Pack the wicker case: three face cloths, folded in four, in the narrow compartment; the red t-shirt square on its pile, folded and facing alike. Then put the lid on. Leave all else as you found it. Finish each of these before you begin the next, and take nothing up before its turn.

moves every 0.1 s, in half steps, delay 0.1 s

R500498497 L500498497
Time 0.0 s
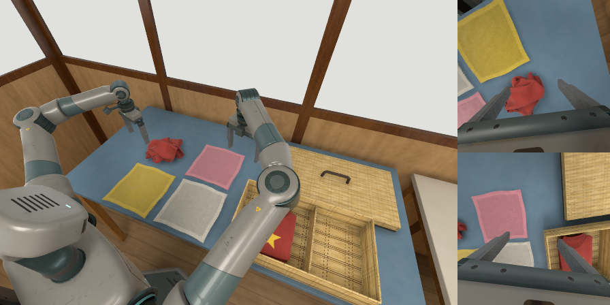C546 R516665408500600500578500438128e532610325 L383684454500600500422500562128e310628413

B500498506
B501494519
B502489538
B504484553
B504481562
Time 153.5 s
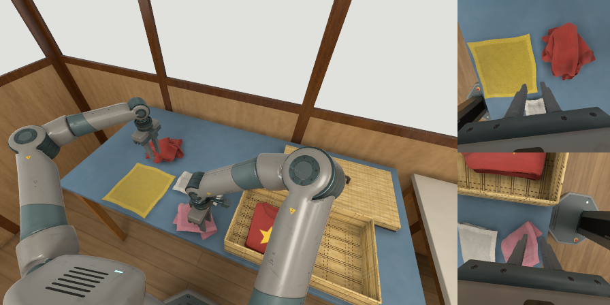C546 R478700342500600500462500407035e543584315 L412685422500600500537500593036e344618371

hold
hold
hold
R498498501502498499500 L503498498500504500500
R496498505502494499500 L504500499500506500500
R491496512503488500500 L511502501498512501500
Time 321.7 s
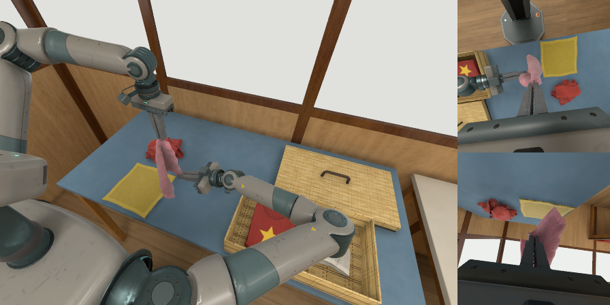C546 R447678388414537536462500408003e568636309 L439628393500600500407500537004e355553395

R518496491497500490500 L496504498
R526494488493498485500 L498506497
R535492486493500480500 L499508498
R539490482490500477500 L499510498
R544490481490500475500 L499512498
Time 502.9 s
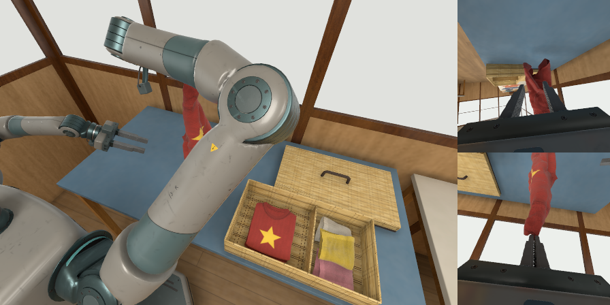C546 R466582417529564571407501537003e511544315 L412657411590544504495500600049e266631403

hold
hold
hold
hold
hold
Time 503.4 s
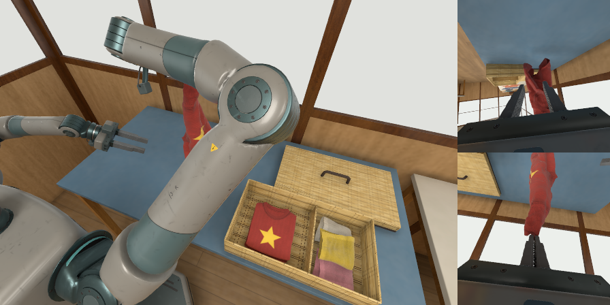C546 R466582417529564571407501537003e511544315 L412657411590544504495500600049e266631403

hold
hold
hold
hold
hold
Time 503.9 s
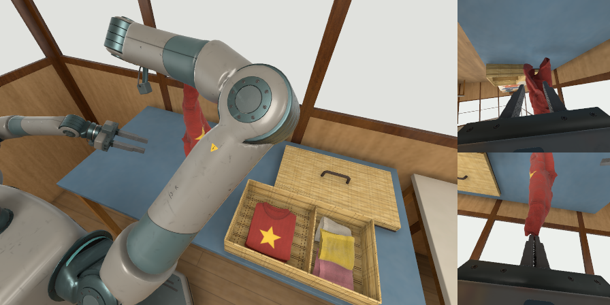C546 R466582417529564571407501537003e511544315 L412657411590544504495500600049e266631403

hold
hold
L504500499501502502500e505492506
L509502498501504502500
L518506501501508502500
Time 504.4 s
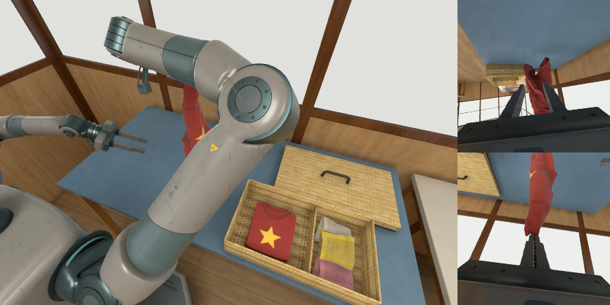C546 R466582417529564571407501537003e511544315 L412657411590544504495500600049e266631403

L525508503500514503500
L532510506500518503500
L539514508500522500500
L545516509500524500500
L547518509500526500500
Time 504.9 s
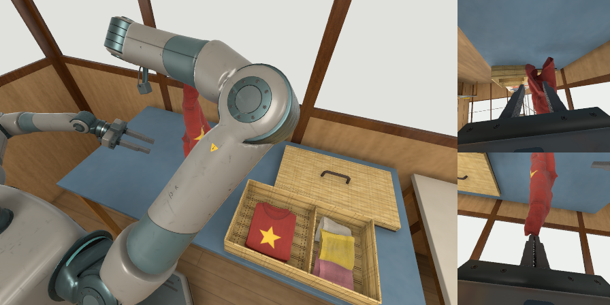C546 R466582417529564571407501537003e511544315 L419660413589545492509500600049e274631409

L549518511500526500500
L549518508500526497500
L547518509499526496500
L543516507501524494500
L539514508499520496500
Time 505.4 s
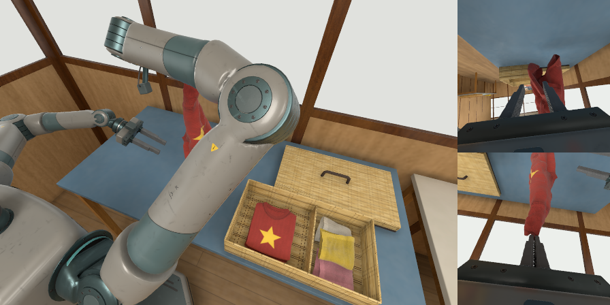C546 R466582417529564571407501537003e511543315 L429664415586543474528501596049e287639415

L534512504499518496500e551530517
L527508502499512496500
L518504501499508496500
L510502500500504497500
hold
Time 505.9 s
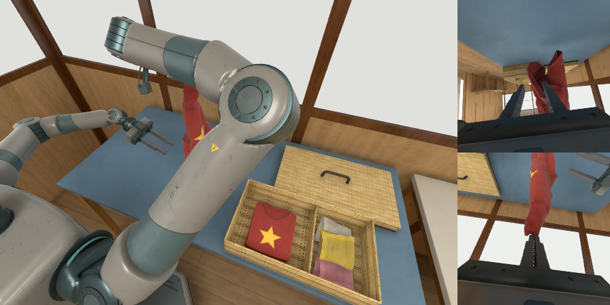C546 R466582417529564571407501537003e511544315 L434667416585541466537500593049e295644417

hold
hold
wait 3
L506498495499500496500
L512498493495500491500
L526498488494500482500
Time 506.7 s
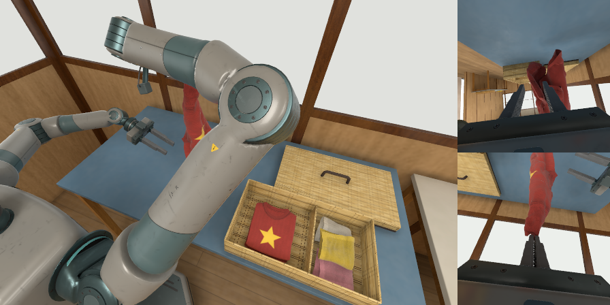C546 R466582417529564571407501537003e511544315 L435667416586538466537500593049e295646417

L536500485492500476500
L545500480488500471500
L550500479487500470497
L550500477489500473500
L549500478490500477500e543566484
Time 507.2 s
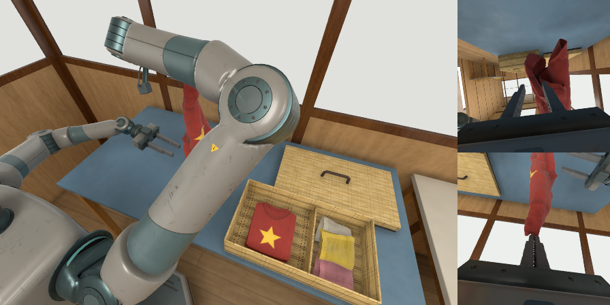C546 R466582417529564571407501537003e511544315 L444667413591519463538500593046e301661414

L547500479495500484500
L547500479497498490500
L549502478498498494500
L549504478
L547504479498500497500
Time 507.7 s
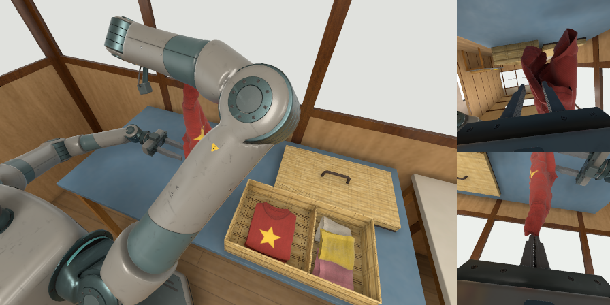C546 R466582417529564571407501537003e511543315 L454668408592510463537500593046e310668413

L541502481
L531500484e531506504
L523500487e521500504
Le512498503
L506500495502500499500
